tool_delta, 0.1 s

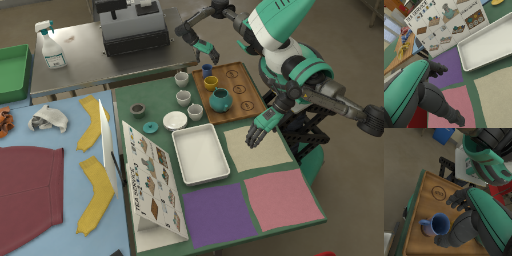R -10 1169 1555, 1 100 0, 100 -1 -8, 71, tips 15 4 125, 21 89 125, 4 90 126, -13 90 122, -28 92 108. L 184 1069 934, 0 100 -1, 90 0 43, 96, tips 15 12 123, 21 -106 124, 4 -106 125, -13 -107 122, -28 -104 102. Base. Camera 1282, -5 73 68, 100 7 0

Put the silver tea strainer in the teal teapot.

R500500497500500500499t500500500i500500500m500500500r500500500l500500500 L500500500 B500500500
